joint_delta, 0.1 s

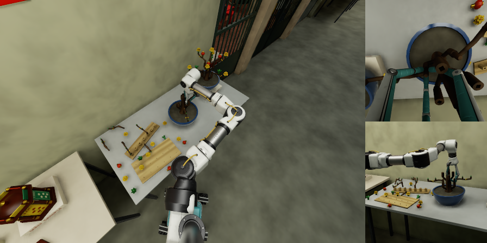R joints 87 133 -82 99 93 -84 -50, 72 -818 190, 10 -10 -99, 96 28 7, 14, tips 0 -14 199, 11 7 199, -11 6 199. Torso joints 322. Base. Head -83 58. Camera 29 -81 1053, 6 -52 -85, -99 -12 0

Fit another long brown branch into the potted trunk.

R496501511500504492500499i500500499m500500500 B500500500 E500500
